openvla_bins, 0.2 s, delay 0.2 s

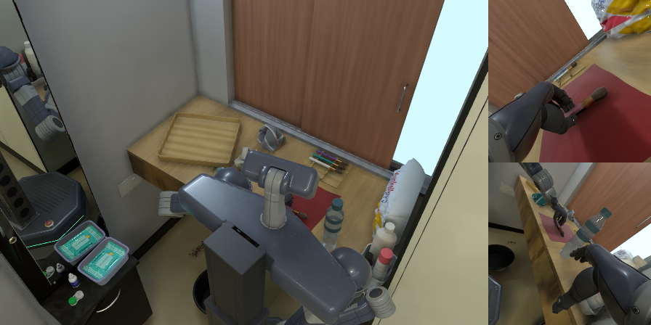R 342 394 1470, -5 45 89, -20 -88 43, 96, tips 15 -12 123, 21 106 124, 4 106 125, -13 107 122, -28 104 102. L 174 181 1783, 27 45 85, -60 77 -22, 10, tips 15 -35 123, 21 -60 125, 4 -60 124, -13 -59 122, -27 -58 109. Base. Camera 2235, -1 -70 -72

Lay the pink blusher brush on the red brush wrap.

128 128 128 128 128 128 255 128 128 128 128 128 128 128 128 128 128 128 128 128 128 128 128 129 129 128 128 128 0 128 128 128 128 128 128 128 128 128 128 128 128 128 128 128 128 128 128
